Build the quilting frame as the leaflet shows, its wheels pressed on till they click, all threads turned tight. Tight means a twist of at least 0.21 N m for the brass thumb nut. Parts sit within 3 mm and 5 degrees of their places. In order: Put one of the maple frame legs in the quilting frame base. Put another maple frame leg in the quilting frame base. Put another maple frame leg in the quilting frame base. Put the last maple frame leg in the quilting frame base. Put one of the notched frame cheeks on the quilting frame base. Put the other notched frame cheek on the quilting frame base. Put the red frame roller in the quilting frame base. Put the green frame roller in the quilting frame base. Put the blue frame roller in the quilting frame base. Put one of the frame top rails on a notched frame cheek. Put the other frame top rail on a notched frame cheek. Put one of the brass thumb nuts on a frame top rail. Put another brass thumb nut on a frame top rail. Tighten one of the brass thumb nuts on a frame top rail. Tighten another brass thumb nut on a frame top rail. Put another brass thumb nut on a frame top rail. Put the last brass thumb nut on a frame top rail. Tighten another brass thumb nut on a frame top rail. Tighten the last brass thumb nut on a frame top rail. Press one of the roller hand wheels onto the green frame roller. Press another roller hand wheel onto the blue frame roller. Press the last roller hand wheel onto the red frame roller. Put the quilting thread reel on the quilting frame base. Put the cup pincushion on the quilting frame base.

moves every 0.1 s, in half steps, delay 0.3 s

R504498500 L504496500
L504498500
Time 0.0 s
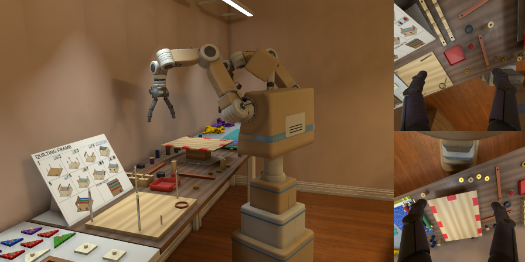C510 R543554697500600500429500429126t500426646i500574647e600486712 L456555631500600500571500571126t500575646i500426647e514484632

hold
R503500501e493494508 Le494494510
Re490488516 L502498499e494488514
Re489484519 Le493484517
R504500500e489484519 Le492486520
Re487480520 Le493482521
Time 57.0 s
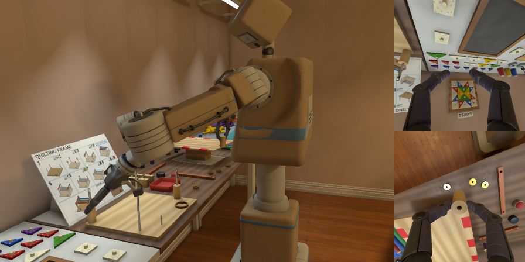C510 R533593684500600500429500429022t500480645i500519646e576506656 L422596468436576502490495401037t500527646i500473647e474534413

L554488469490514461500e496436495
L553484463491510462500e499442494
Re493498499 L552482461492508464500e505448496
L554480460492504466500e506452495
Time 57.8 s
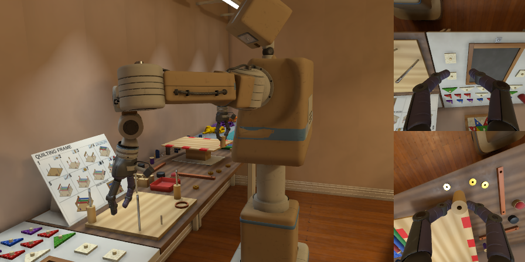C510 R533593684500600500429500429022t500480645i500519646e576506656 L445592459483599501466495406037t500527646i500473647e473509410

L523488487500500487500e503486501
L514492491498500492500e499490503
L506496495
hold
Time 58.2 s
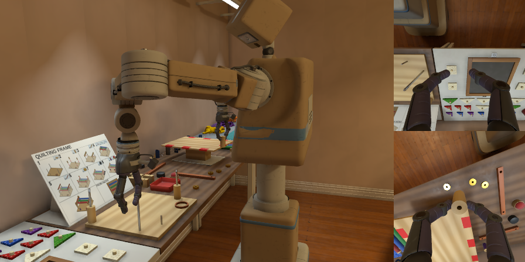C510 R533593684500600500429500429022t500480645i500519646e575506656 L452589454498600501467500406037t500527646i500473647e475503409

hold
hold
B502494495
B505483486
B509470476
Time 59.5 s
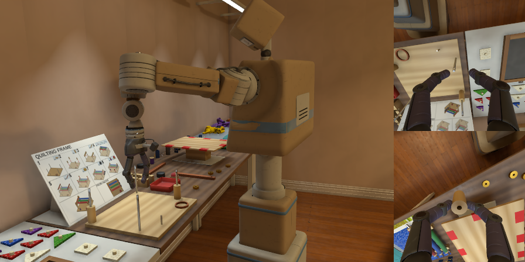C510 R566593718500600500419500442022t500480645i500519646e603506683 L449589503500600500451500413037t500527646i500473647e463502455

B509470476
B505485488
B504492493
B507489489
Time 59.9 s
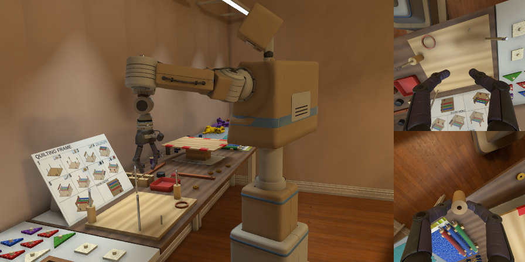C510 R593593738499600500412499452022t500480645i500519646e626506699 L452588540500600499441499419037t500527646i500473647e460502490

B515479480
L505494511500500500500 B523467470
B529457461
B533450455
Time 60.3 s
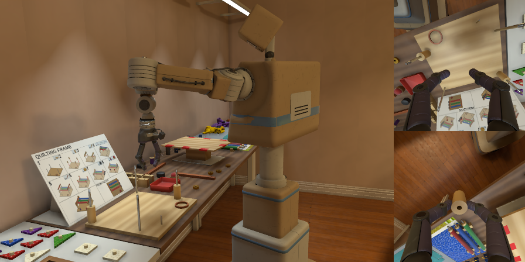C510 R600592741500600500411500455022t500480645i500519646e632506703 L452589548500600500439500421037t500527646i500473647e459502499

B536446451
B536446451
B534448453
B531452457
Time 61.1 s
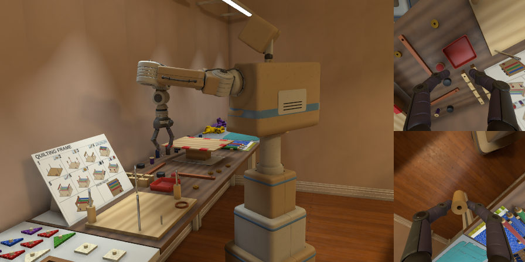C510 R649593777500600500403500478022t500480645i500519646e670506730 L459589624500600500422500438037t500527646i500473647e453502574

B506495494
B512490488
B521484480
B528478473
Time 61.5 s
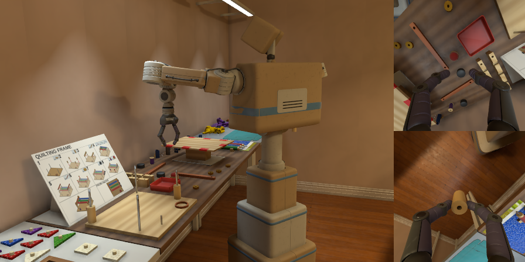C510 R661593783499600500401499483022t500480645i500519646e680506735 L463588641500600500418500443037t500527646i500473647e454502590

B535473467
B540469462
B542466459
B543465457
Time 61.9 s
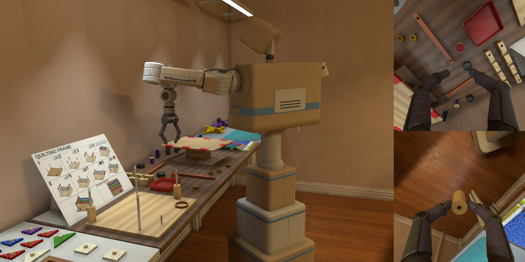C510 R669593788500600500401500488022t500480645i500519646e685506740 L464589657500600500415500447037t500527646i500473647e454502609

B542466458
B541468460
B537470464
B532474469
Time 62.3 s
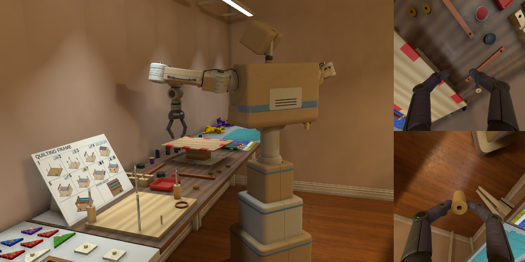C510 R690593800500600500400500500022t500480645i500519646e701506750 L471589693500600500410500457037t500527646i500473647e455502646

B526480475
B519486482
B510493491
B505497496
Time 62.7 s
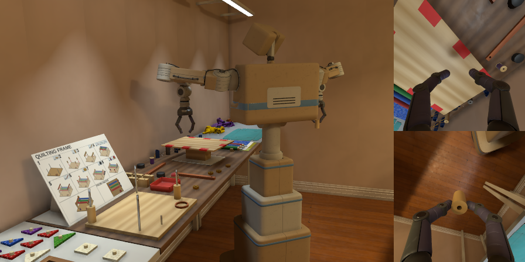C510 R711593808499600500401499510022t500480645i500519646e716506756 L482589725500600500406500467037t500527646i500473647e460502679

B507498494
B514495488
B521492483
B529489477
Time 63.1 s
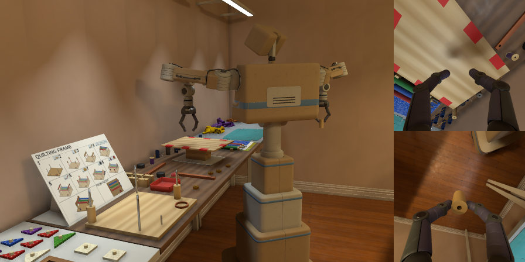C510 R717593810499600500401499514022t500480645i500519646e721506758 L485589735500600500405500470037t500527646i500473647e462502690

B535487472
B539486469
B542484466
B544483464
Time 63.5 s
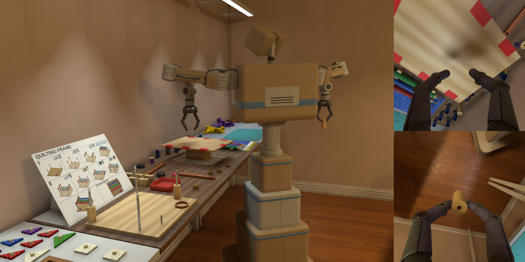C510 R723593813500600500402500519022t500480645i500519646e724506763 L488589749500600500403500475037t500527646i500473647e464502706

B544483464
B544483465
B543484465
B539485468
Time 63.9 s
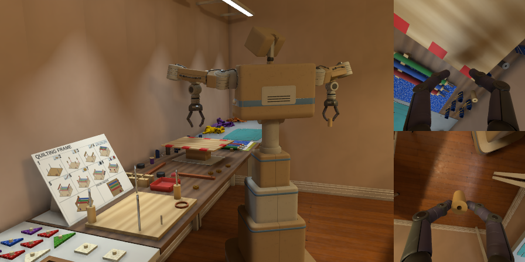C510 R738593819500600500404500528022t500480645i500519646e734506768 L497589778500600500401500484037t500527646i500473647e468502737

B535487472
B529489477
B523492482
B516494487
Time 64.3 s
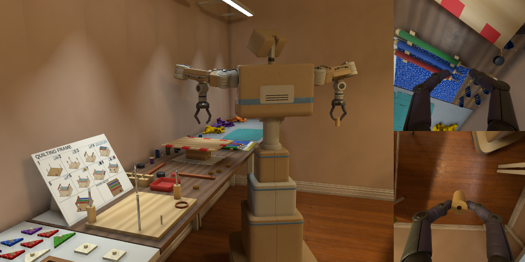C510 R753593823500600500407500538022t500480645i500519646e744506773 L510589807500600500400500494037t500527646i500473647e476502769

B508497493
hold
hold
hold
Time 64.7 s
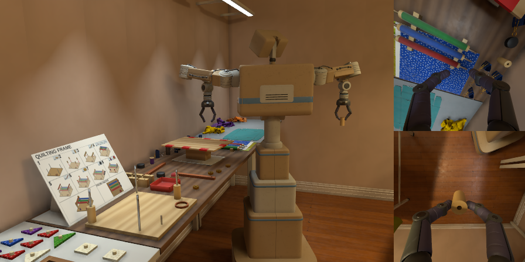C510 R761593825499600500409499543022t500480645i500519646e750506775 L518589822500600500400500499037t500527646i500473647e482502786

hold
hold
hold
hold
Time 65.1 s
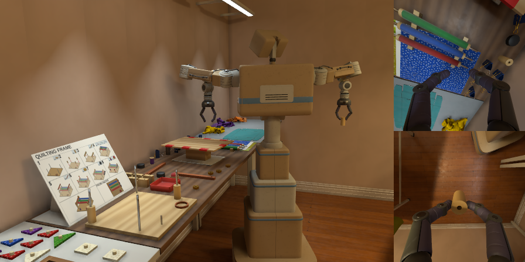C510 R762593825500600500410499543022t500480645i500519646e750506775 L518588823500600500400500500037t500527646i500473647e483502787

Rt500513495i500483495 L482508500500492500500t500501500i500499500
L461520503500484500500
L433536508500472500500
L412548511500462500500i500499500
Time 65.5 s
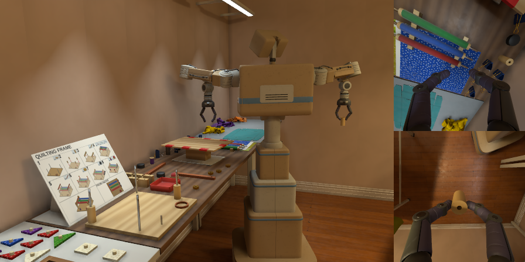C510 R762593825500600500410500543022t500480645i500519646e750506776 L518589823500600500400500500037t500527646i500473647e483502787

L396556515502454499500
L385562515503448501500
L382564517501448502500
L382564517501448502500
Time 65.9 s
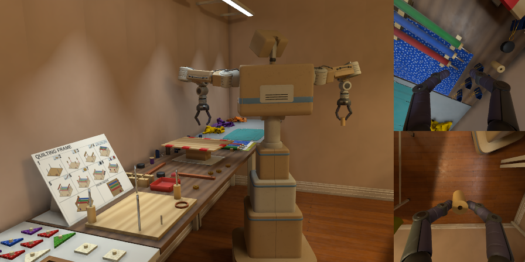C510 R762593825500600500410500543022t500481645i500520647e750506776 L506596825500600499402500482039t500528646i500473647e480507783

L392558516501452502500
L410548512504460503500
L440532509504472503500
Ri500481493 L461520506503482501500
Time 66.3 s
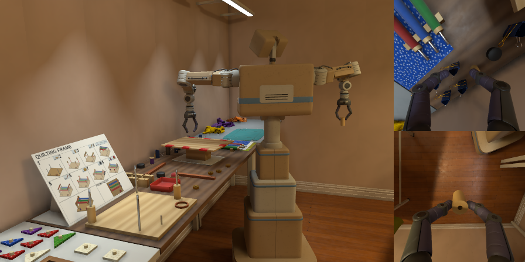C510 R762593825500600500410500543022t500481645i500520647e750506776 L482609829501600499415500447039t500528646i500472647e479513782

L484506503501492502500
hold
hold
L501498497
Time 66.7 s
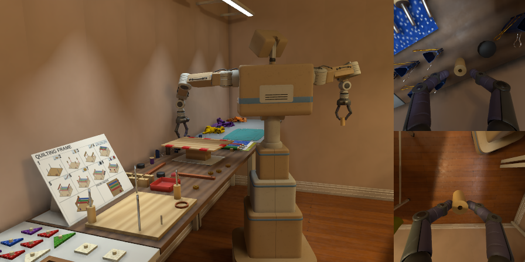C510 R761593825500600500410500543022t500481645i500520647e750506776 L468617831501600500429501430039t500528646i500472647e481518786

L501500497
L501516497
L502530499
L503534501
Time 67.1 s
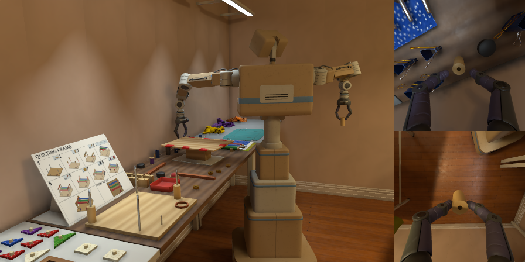C510 R762593825500600500410500543022t500481645i500520647e750506776 L467618831500600500429500429039t500528646i500472647e482518787

L500530500
L501518497
hold
hold
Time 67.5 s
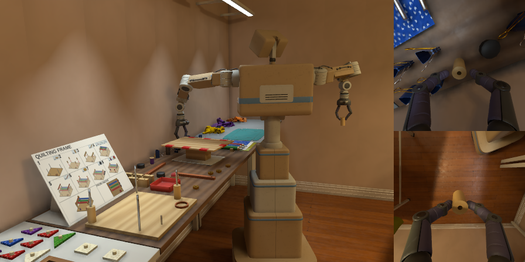C510 R762593825500600500410500543022t500481645i500520647e750506776 L467623831500600500429500429039t500528646i500472647e483521789

hold
hold
hold
L500496500
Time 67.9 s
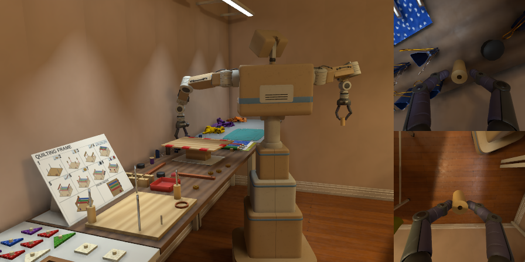C510 R762593825500600500410500543022t500481645i500520647e750506776 L468626831500600500429500429039t500528646i500472647e484522789

hold
L502498499
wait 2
L501496497
Lt500496500i500505500
hold
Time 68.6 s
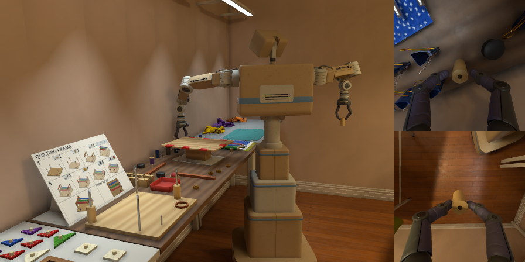C510 R762593825500600500410500543022t500481645i500520647e750506776 L468626832500600500429500429039t500528646i500472647e484523790

Lt500496500i500505500
Lt500496500i500505500
Rt500511496i500481492 Lt500496500i500505500
Lt500496500i500505500
Lt500498500i500504499
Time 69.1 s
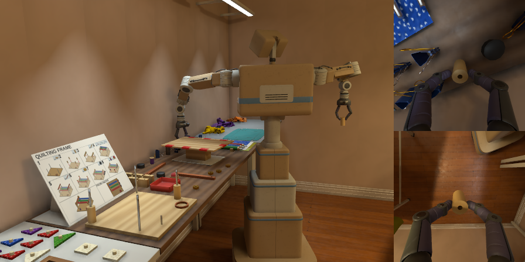C510 R762593825500600500410500543022t500481645i500520647e750506776 L468626831500600500429500429031t500524646i500477647e484522790

Lt500494498i500511496
Lt500489496i500518493
Lt500487495i500519492
Lt500486495i500519493
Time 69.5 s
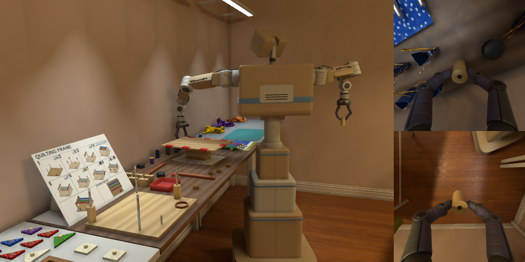C510 R762593825500600500410500543022t500480645i500519647e750506776 L468626831500600500429500429027t500522646i500479647e484522790

hold
hold
Lt500494498i500509497
Lt500501500i500501500
Lt500502500i500498500
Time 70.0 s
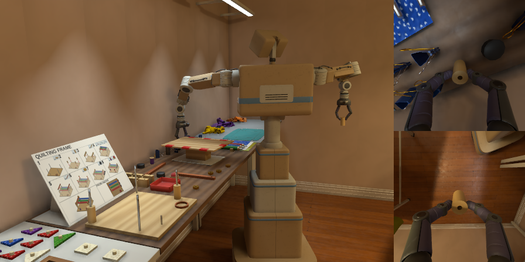C510 R762593825500600500410500543022t500480645i500519647e750506776 L468626831500600500429500429023t500521645i500481646e484522790

Lt500504500i500496500
Lt500508500i500491500
Lt500508500i500491500
Lt500505500
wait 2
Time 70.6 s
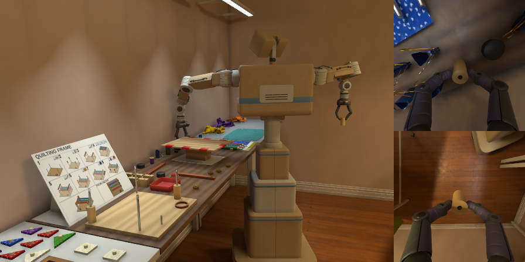C510 R762593825500600500410500543022t500480645i500519647e750506776 L468626831500600500429500429032t500526646i500477646e484522790

hold
L499498498500512500500
L499498498500526500500
L499496498502538499500
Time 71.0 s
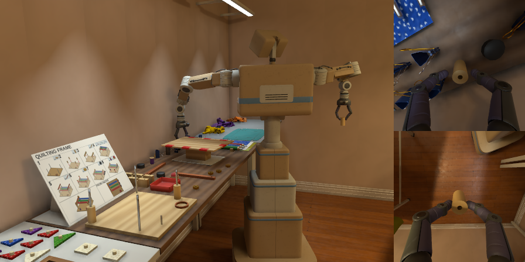C510 R762593825500600500410500543022t500480645i500519647e750506776 L468626831500600500429500429044t500531646i500470646e484522790

L499496498502544499500
L499496498500540500500e504508503
L499498498500528500500
L498498496500514500500
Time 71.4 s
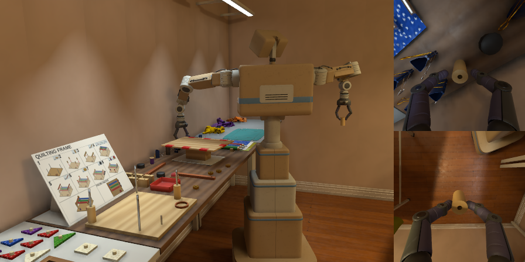C510 R762593825500600500410500543022t500480645i500519647e750506776 L467626832500600500417500445044t500531646i500470646e484522790

L499498498500506500500
hold
hold
Lt500496500i500504500
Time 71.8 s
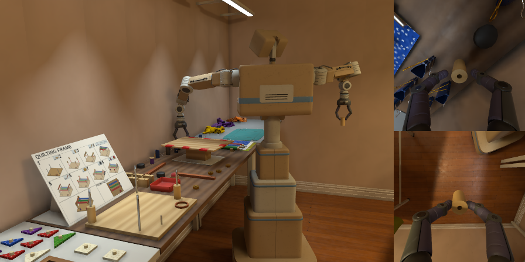C510 R762593825500600500410500543022t500480645i500519647e750506776 L467626832500600500408500461044t500531646i500470646e484523789

L501496497
Lt500496500i500504500
Lt500496500i500504500
Lt500496500i500504500
Lt500496500i500504500
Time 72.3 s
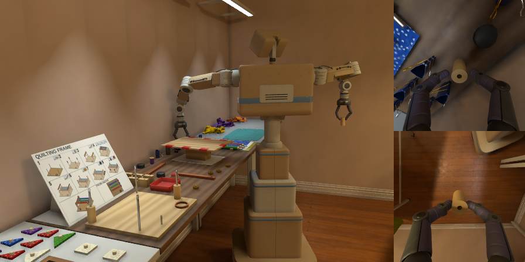C510 R762593825500600500410500543022t500480645i500519647e750506776 L467626832500600500408500461038t500527646i500473646e484523790

Lt500496500i500504500
Lt500496500i500504500
Lt500496500i500504500
Lt500498499i500504499
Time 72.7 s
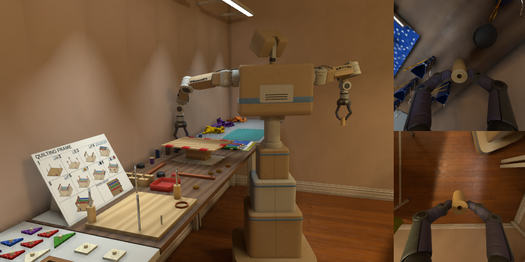C510 R762593825500600500410500543022t500480645i500519647e750506776 L467626832500600500408500461029t500523646i500477646e484523790

Lt500494497i500511496
Lt500489496i500518493
Lt500488496i500518493
Lt500488496
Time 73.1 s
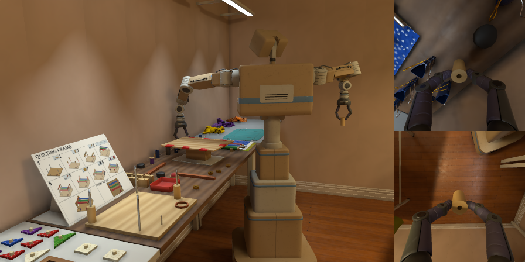C510 R762593825500600500410500543022t500480645i500519647e750506776 L467626832500600500408500461026t500521646i500479647e484523790

hold
Li500518494
hold
R496498497 L501494497
R485496501500494500500 L504474498
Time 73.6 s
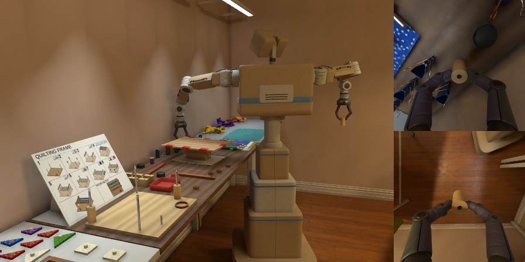C510 R762593825500600500410500543022t500480645i500519647e750506776 L467626832500600500408500461023t500520645i500480646e484523790

R466494503500486500500 L513450498
R437490508500476500500 L537426502500508500500
R414488511500468500500 L563418505500520500500
R394486516500458500500 L592426511500530500500
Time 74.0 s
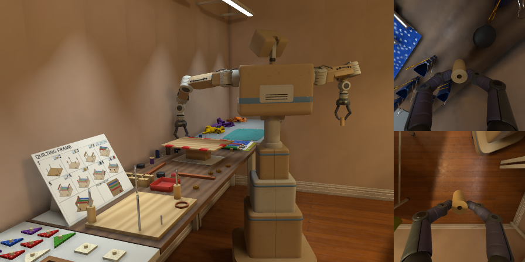C510 R759593826500600500408500540022t500480645i500519647e750506776 L468622832500600500408500461023t500520645i500480646e483522789

R380484518501452502500 L615442513500538500500
R371484518499450503500e466478550 L630456515498542501500
R371484518499450503500e456468557 L632466516497542499500
R371484518499450503500e447468561 L635470517497542499500e541478562
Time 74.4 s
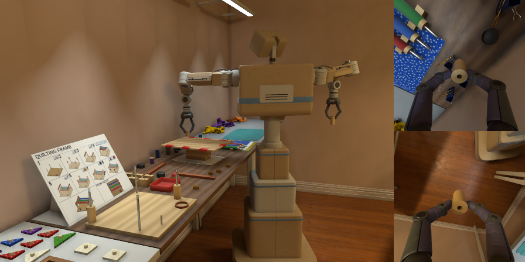C510 R741591829501600500401501516022t500480645i500519647e749505778 L482608834500600501403500475023t500520645i500480646e480514785

R375484518501452502500e443474561 L631470514499540498500
R375484518501452502500 L630468512499540498500
R373482517499450503500 L634468515499542498500e572468570
R381484515498452501500 L631470514499542498500e585466570
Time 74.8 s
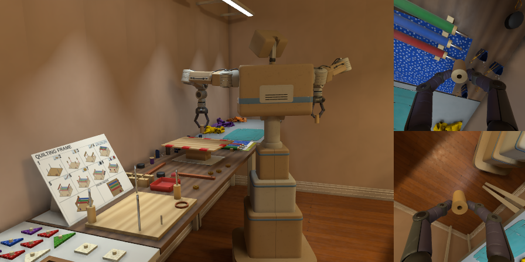C510 R714588833500600500402500480022t500480645i500519647e740499788 L509601838499600500400499505023t500520645i500480646e486510793

R392486515500458500500 L632468516500542500500
R412488511501466502500 L634468515499540498500e598476559
R439492507501476502500 L631468514499540498500e607466551
R470494503501488502500 L629468513500540500500e613466541
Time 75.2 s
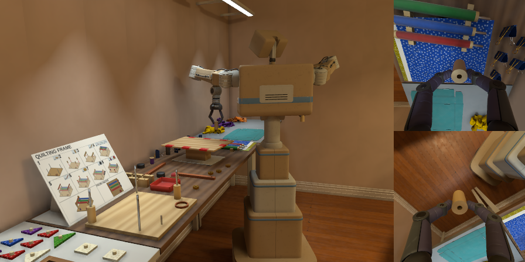C510 R688585837500600499415500448022t500480645i500519647e726495801 L537595841499600500406499535023t500520645i500480646e499504806

L630468515500540500500
L627470514499538498500
L611472513501534497500
L587478509502528499500
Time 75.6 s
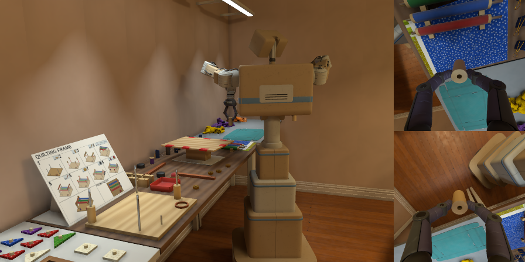C510 R677584839500600500423500436022t500480645i500519647e716494807 L564589845499600500420499561023t500520645i500480646e521497817

L560484504502520499500
L529492499
L508496498
hold
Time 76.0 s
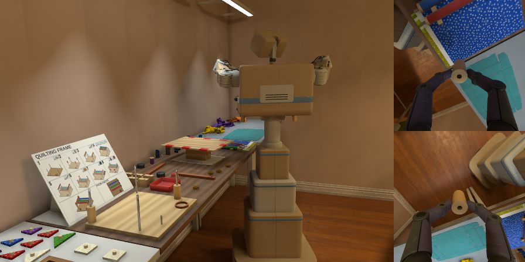C510 R678584839500600500423500436022t500480645i500519647e716494806 L585584848499600500436500577023t500520645i500480646e542495820

hold
hold
hold
L496498497
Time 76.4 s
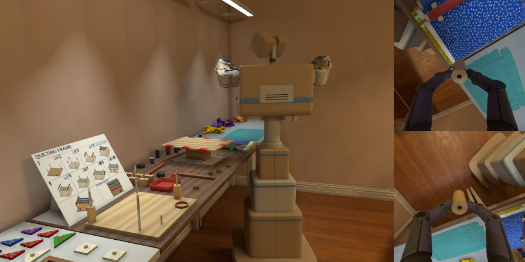C510 R678584839500600500423500436022t500480645i500519647e716494806 L588584848500600500438500578023t500520645i500481646e545494820

L495498498
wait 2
L498498496
B499500501
B495503509
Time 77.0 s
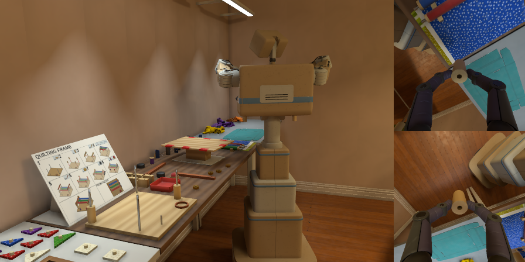C510 R678584839500600500423500436022t500480645i500519647e716494806 L587584849500600500438500578023t500520645i500481646e545495821

B485509524
L495496494 B474514540
B465519555
B459521564
B455523570
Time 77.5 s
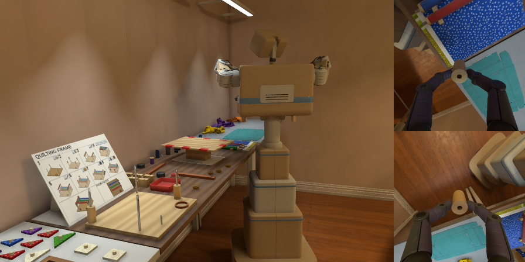C510 R674584839499600499425499434022t500480645i500519647e712494807 L584584846499600500436500577023t500520645i500481646e541494816

B456523569
B459521564
B465518554
B476513538
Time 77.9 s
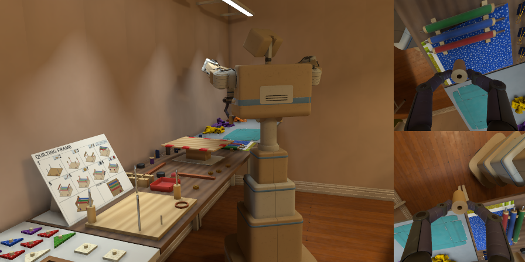C510 R646584830500600500438500422022t500480645i500519647e691493807 L556584821500600500423500564023t500520645i500481646e520494785

B487508522
B494505512
B493509516
R500496496 B486518531
